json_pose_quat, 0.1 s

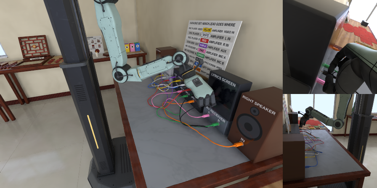R 492 -294 903, 30 3 -95, 9 -100 0, 0, tips 23 41 129, 25 67 131, 8 54 75, -13 52 67. Base. Camera 100 -817 1310, 12 87 -49, 98 -17 -6
{"arm": {"position": [0.492, -0.294, 0.903], "rotation": [0.008, -0.988, -0.046, -0.150], "gripper": 0.000, "thumb": [0.023, 0.041, 0.129], "index": [0.025, 0.067, 0.131], "middle": [0.008, 0.054, 0.075], "ring": [-0.013, 0.052, 0.067]}, "base": [0.000, 0.000, 0.000]}

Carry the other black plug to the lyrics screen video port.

{"arm": {"gripper": 0.003, "thumb": [0.023, 0.039, 0.129], "index": [0.025, 0.069, 0.131], "ring": [-0.013, 0.052, 0.066]}}
